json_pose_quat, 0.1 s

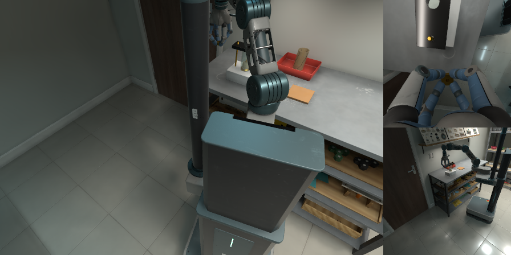R 598 287 1060, 0 0 -100, -61 80 0, 21, tips 0 -19 157, 20 0 157, 0 21 157, -20 0 157. Base. Camera -452 12 1564, 63 28 -73, 36 -93 -5
{"arm": {"position": [0.598, 0.287, 1.060], "rotation": [0.002, -0.319, 0.948, 0.001], "gripper": 0.021, "thumb": [0.000, -0.019, 0.157], "index": [0.020, 0.000, 0.157], "middle": [0.000, 0.021, 0.157], "ring": [-0.020, 0.000, 0.157]}, "base": [0.000, 0.000, 0.000]}

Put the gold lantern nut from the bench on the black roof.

{"arm": {"position": [0.599, 0.282, 1.082], "rotation": [-0.001, -0.413, 0.911, 0.001], "gripper": 0.006, "thumb": [0.000, -0.005, 0.149], "index": [-0.003, 0.000, 0.144], "middle": [0.000, -0.001, 0.144], "ring": [0.003, 0.000, 0.144]}}
